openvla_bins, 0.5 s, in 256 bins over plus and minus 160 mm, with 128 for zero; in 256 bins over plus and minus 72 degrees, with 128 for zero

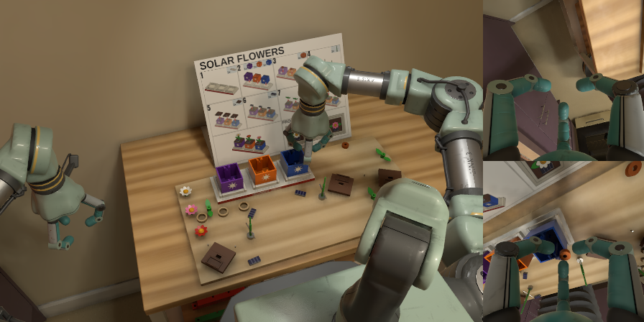R 169 -20 1058, 3 69 73, 79 42 -44, 31, tips 0 -24 133, 20 11 132, -20 11 133. L -344 143 844, 3 69 72, 91 -32 27, 42, tips 0 29 132, 25 -14 132, -25 -14 132. Base. Camera 847, -3 -69 -73

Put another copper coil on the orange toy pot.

189 99 176 127 111 111 55 128 128 128 128 128 128 128 128 128 128 128 128 128 128 128 76 128 128 128 128 128 128 128 128 128 128 128 128
